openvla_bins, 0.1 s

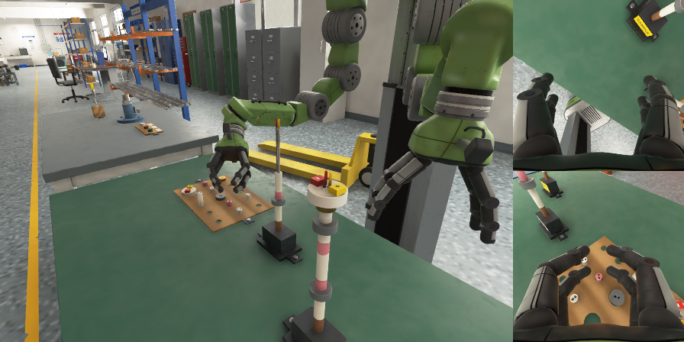R -75 34 753, -6 84 -54, -99 0 11, 23, tips 18 -20 147, 18 20 146, -18 20 146, -18 -20 146. L 250 68 432, -9 94 34, -96 -17 22, 126, tips 18 74 147, 18 -74 147, -18 -74 147, -18 74 147. Base. Camera 404, -4 -91 -41

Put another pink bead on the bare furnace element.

128 129 129 128 128 128 49 128 128 128 128 128 128 128 128 128 128 128 128 128 128 128 128 128 128 255 128 128 128 128 128 128 128 128 128 128 128 128 128 128 128
